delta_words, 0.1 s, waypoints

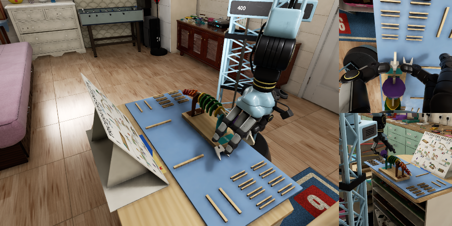R 260 442 527, -2 100 2, -88 -1 -47, 23, tips 0 -25 158, 30 113 166, 0 22 161, -30 113 166. Base. Camera 1348, 0 56 83, 100 1 0

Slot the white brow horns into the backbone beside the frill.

R up 2 open 1t500499500i500510493m500501500r500510493 B500500500
